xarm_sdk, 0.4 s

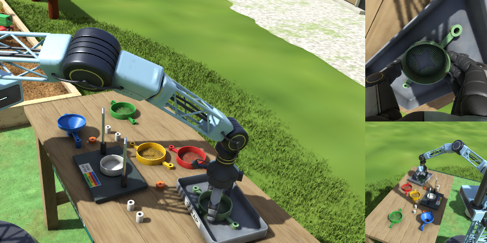R 780 487 791, 0 0 -100, -29 96 0, 108, tips 0 -67 176, 30 58 178, 0 64 178, -30 57 178. Base. Camera 1096 -392 1652, -41 75 -52, 83 54 12
arm.set_servo_cartesian([780.3, 486.8, 791.1, 179.8, -0.1, -163.2])
arm.set_gripper_position(604)
arm.move_thumb(0.0, -67.4, 175.8)
arm.move_index(30.3, 57.9, 178.1)
arm.move_middle(0.0, 64.1, 177.8)
arm.move_ring(-30.3, 56.6, 177.9)
base.move(0.0, 0.0, 0.0)

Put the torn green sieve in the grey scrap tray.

arm.set_servo_cartesian([779.6, 486.3, 790.0, 180.5, 0.0, -162.7])
arm.set_gripper_position(619)
arm.move_thumb(0.0, -68.3, 175.9)
arm.move_index(30.3, 59.8, 178.0)
arm.move_middle(0.0, 66.2, 177.6)
arm.move_ring(-30.3, 58.6, 177.9)
